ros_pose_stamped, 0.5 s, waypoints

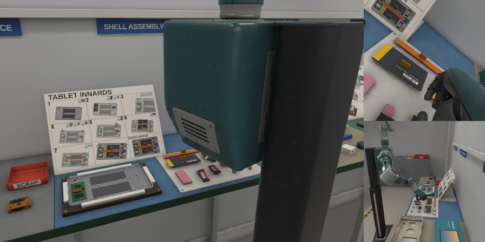R 380 -256 38, 1 1 -100, 97 -26 0, 10, tips 17 29 106, 18 65 108, 6 43 74, -10 40 66, -22 39 60. Base. Camera -290 382 530, 74 -57 -35, -61 -79 0
pose: {position: {x: 0.3801, y: -0.2560, z: 0.0377}, orientation: {x: -0.793, y: -0.610, z: -0.006, w: 0.003}}
gripper: {position: 0.0097}
thumb: {thumb_x: 0.0174, thumb_y: 0.0293, thumb_z: 0.1062}
index: {index_x: 0.0177, index_y: 0.0646, index_z: 0.1076}
middle: {middle_x: 0.0061, middle_y: 0.0434, middle_z: 0.0738}
ring: {ring_x: -0.0097, ring_y: 0.0403, ring_z: 0.0660}
little: {little_x: -0.0216, little_y: 0.0390, little_z: 0.0598}
base: {forward: 0.0000, left: 0.0000, turn_left: 0.000}

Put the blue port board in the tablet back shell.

pose: {position: {x: 0.3566, y: -0.3350, z: 0.0316}, orientation: {x: -0.793, y: -0.609, z: -0.001, w: 0.000}}
thumb: {thumb_x: 0.0173, thumb_y: 0.0290, thumb_z: 0.1063}
index: {index_x: 0.0176, index_y: 0.0647, index_z: 0.1077}
middle: {middle_x: 0.0060, middle_y: 0.0433, middle_z: 0.0743}
ring: {ring_x: -0.0097, ring_y: 0.0403, ring_z: 0.0661}
little: {little_x: -0.0206, little_y: 0.0391, little_z: 0.0599}
base: {forward: -0.0002, left: -0.0001, turn_left: 0.000}
